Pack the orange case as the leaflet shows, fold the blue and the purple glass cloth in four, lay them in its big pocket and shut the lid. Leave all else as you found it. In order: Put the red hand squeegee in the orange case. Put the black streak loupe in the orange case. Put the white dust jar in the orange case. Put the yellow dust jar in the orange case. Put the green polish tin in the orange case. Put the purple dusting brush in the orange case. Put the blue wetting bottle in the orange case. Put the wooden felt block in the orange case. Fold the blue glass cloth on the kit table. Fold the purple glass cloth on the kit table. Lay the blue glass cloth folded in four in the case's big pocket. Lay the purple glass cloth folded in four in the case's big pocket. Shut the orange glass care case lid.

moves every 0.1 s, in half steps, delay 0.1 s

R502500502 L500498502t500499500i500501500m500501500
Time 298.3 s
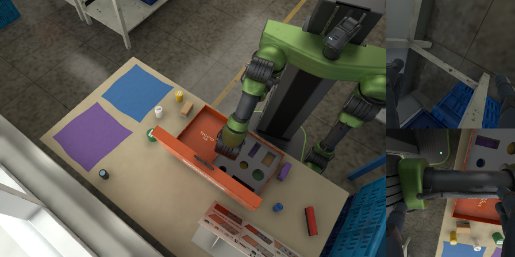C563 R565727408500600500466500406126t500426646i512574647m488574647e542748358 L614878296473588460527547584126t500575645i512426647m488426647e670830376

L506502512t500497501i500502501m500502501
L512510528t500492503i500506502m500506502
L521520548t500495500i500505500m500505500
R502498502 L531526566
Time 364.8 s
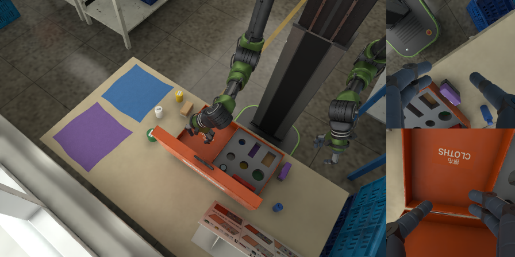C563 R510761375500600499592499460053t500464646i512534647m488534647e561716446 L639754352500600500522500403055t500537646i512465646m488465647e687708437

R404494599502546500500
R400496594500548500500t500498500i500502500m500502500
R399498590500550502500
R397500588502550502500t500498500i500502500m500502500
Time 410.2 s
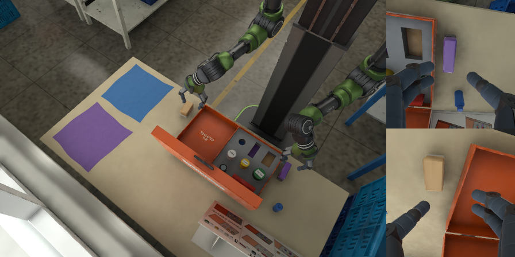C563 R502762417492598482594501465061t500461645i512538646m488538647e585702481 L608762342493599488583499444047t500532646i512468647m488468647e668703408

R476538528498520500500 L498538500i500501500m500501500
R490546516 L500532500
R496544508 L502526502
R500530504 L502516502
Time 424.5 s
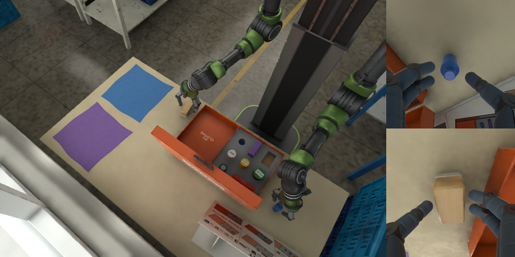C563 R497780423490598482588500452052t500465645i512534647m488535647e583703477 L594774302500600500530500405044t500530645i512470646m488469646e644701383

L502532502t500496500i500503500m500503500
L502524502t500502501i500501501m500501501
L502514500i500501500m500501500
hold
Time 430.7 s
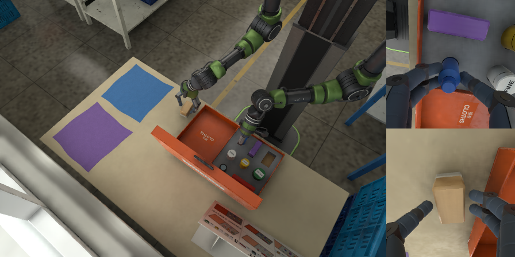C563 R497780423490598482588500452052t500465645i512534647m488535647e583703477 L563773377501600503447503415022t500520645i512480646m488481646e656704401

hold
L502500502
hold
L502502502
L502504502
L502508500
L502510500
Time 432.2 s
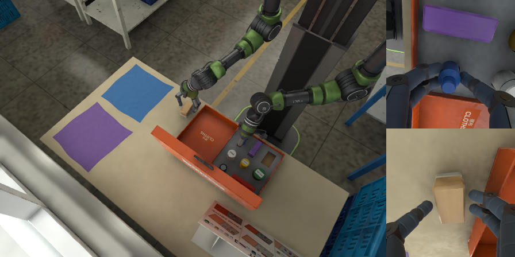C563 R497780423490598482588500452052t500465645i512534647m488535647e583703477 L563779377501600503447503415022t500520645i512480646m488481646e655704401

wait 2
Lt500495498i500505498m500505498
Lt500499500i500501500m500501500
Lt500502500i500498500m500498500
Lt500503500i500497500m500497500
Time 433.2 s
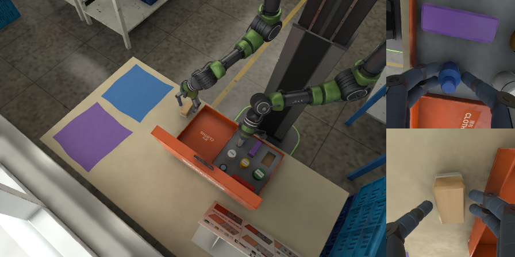C563 R497780423490598482588500452052t500465645i512534647m488535647e583703477 L563779377501600503447503415031t500524645i512476647m488476646e655704401

hold
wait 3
L502486502
L502470502t500501500i500499500m500499500
L502448502
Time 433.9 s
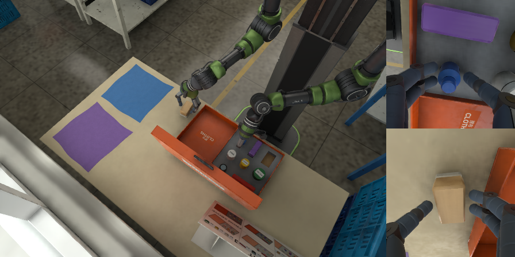C563 R497780423490598482588500452052t500465645i512534647m488535647e583703477 L563779377501600503447503415037t500527645i512474647m488474646e655704401

L506432500t500502500i500498500m500498500
L516424490500496500500
L532426477500492500500
L559442455500486500500m500499500
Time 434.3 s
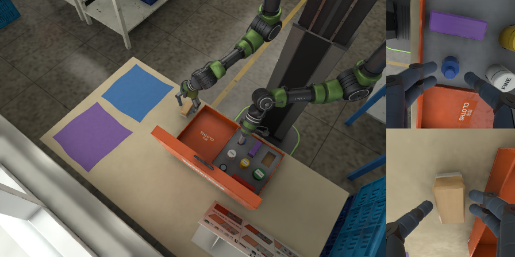C563 R497780423490598482588500452052t500465645i512534647m488535647e583703477 L563770377501600503448502415040t500529645i512472647m488472647e657704401

L583462435498480500500t500501500i500499500m500499500
L601478424498476500500
L609488418498472500500t500501500i500499500m500499500
L613490414498472500500t500501500i500499500m500499500
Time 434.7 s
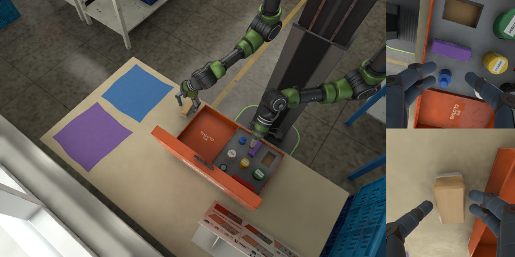C563 R497780423490598482588500452052t500465645i512534647m488535647e583703477 L574762368500600502456502410041t500530645i512471647m488471647e666704403

L613492414498470500500t500502500i500499500m500498500
L613492414498470498500t500501500i500499500m500499500
L613492414498470498500t500501500i500499500m500499500
L613492414498472498500i500499500
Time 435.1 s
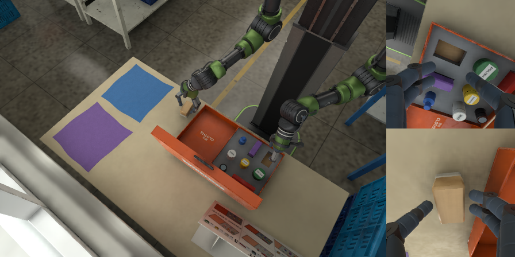C563 R497780423490598482588500452052t500465645i512534647m488535647e583703477 L592761354500600502471502404044t500531645i512470647m488470647e674702409

L613494414498472500500t500501500i500498500m500499500
L613492412496472500500
L613492412498470500500t500502500m500498500
L613492412498470498500
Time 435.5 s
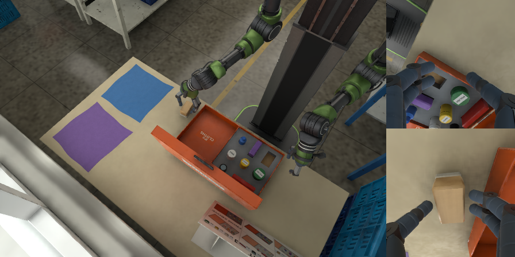C563 R497780423490598482588500452052t500465645i512534647m488535647e583703477 L609760340499600502486502401045t500532645i512469647m488469647e675702416

L613492412498470498500i500499500
L611492414496472498500
L607492416496474498500t500501500i500499500m500499500
L599494424498476498500
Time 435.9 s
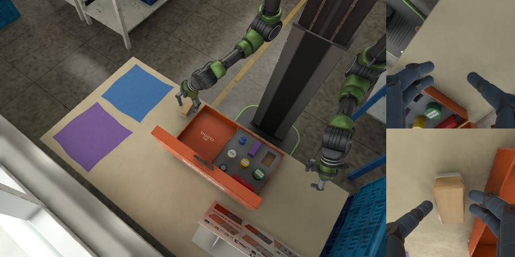C563 R497780423490598482588500452052t500465645i512534647m488535647e583703477 L627758326499600501502501400048t500533645i512468647m488468647e669702418

L587494431498478498500
L571496445498482498500
L555494457498486498500
L534496475
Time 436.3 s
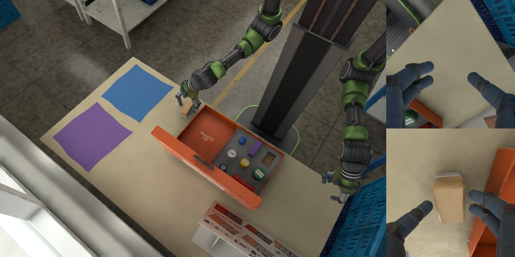C563 R497780423490598482588500452052t500465645i512534647m488535647e583703477 L641758314499600500515501401049t500534645i512468647m488468647e663703414

hold
hold
hold
L502500502
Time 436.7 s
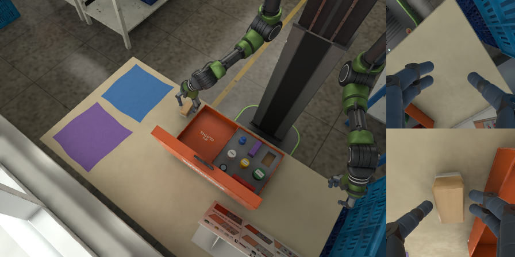C563 R497780423490598482588500452052t500465645i512534647m488535647e583703477 L646757311500600500518500402049t500534645i512468647m488467647e662703412

hold
Rt500508500i500492500m500491500
Rt500512500i500488500m500488500
Rt500512500i500488500m500488500
Rt500502500i500498500m500498500
Rt500505498i500497499m500496498
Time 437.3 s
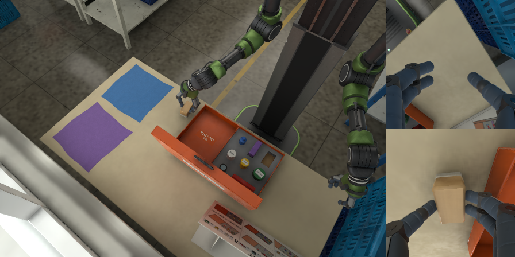C563 R497780423490598482588500452037t500473646i512527647m488527647e583703477 L646757311500600500518500402049t500534645i512468647m488467647e662703412

Rt500510496i500493497m500493497
Rt500512496i500491497m500491497
Rt500513496i500490497m500489497
hold
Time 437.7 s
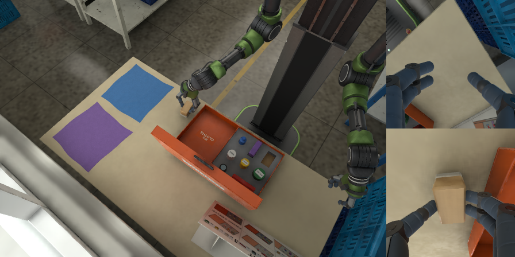C563 R497780423490598482588500452035t500474645i512526646m488526646e583703477 L646757311500600500518500402049t500534645i512468647m488467647e662703412

hold
R502486502
R502474502
R502456502
R502444500
R504430498
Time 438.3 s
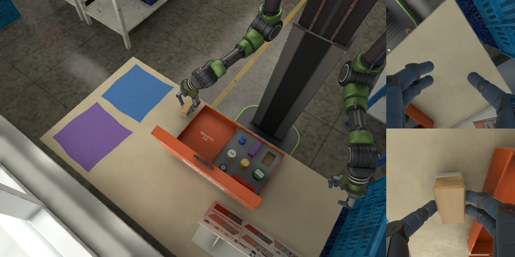C563 R497777423490598482587500452035t500474645i512526646m488526646e583703478 L646757311500600500518500402049t500534645i512468647m488467647e662703412

R512424494
R534432481498502500500
R559448463498504498500
R583466447496506498500
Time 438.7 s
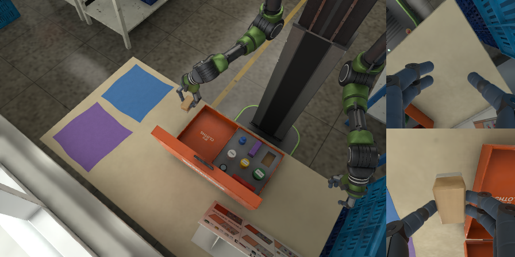C563 R499766422490598482587500451035t500474645i512526646m488526646e585702480 L646757311500600500518500402049t500534645i512468647m488467647e662703412

R597478438496508498500
R607486434496508498500
R609490430496508498500
R611490430494506498500
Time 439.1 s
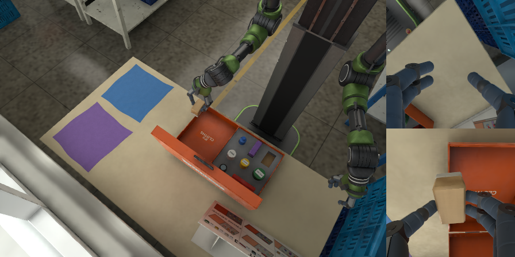C563 R513762412490598480585499448035t500474645i512526646m488526646e583702485 L646757311500600500518500402049t500534645i512468647m488467647e662703412

R611490428494506498500
R611490430494506496500
R611490430496508496500
R611490428496508496500
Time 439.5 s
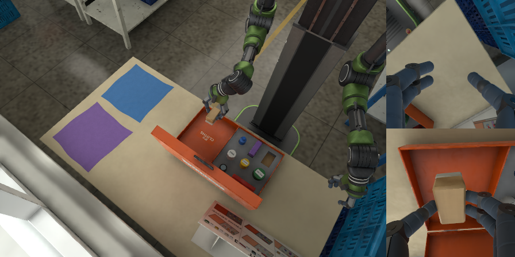C563 R530760401489597478583497445035t500474645i512526646m488526646e577702485 L646757311500600500518500402049t500534645i512468647m488467647e662703412

R611490428496508496500
R611492428494506496500
R609494428492504496500
R609496426492502496500
